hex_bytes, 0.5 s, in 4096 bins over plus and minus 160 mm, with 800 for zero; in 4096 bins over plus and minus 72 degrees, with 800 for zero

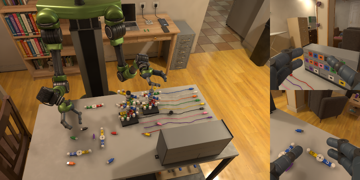R -326 877 574, 51 50 -70, -71 -22 -67, 44, tips 0 -31 145, 12 30 147, -12 30 146. L 176 737 792, 73 2 -68, -68 14 -72, 43, tips 0 31 145, 12 -30 146, -12 -30 146. Base. Camera 1837, 2 72 70, 100 -2 0

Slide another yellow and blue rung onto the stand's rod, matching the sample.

445953C229A086C714A618008008008008008008008008008018047FF800800800A75800800800800800800800800800800800800
